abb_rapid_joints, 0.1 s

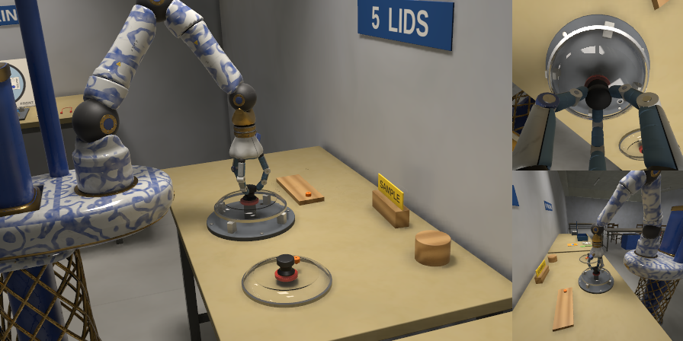R joints -33 34 -38 123 37 35 34, 434 5 105, -1 0 -100, 42 -91 0, 33, tips 0 -24 147, 23 14 147, -19 11 146. Torso joints 584. Base. Camera 76 -1407 667, 25 91 -33, 96 -28 -7
MoveAbsJ [-32.9,34.0,-37.9,123.5,36.7,34.8,33.8], vmax, fine, tool0;
g_MoveTo 32.5;
Set_thumb [0.0,-24.1,146.9];
Set_index [23.3,13.6,146.5];
Set_middle [-18.8,10.7,145.9];
Set_torso [584.0];
Set_base [0.0,0.0,0.0];

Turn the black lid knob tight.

MoveAbsJ [-37.5,36.4,-43.8,123.5,43.2,36.7,56.1], vmax, fine, tool0;
g_MoveTo 17.6;
Set_thumb [0.0,-9.5,141.0];
Set_index [9.5,3.8,140.2];
Set_middle [-5.1,2.7,138.9];
Set_base [-0.1,-0.1,0.0];
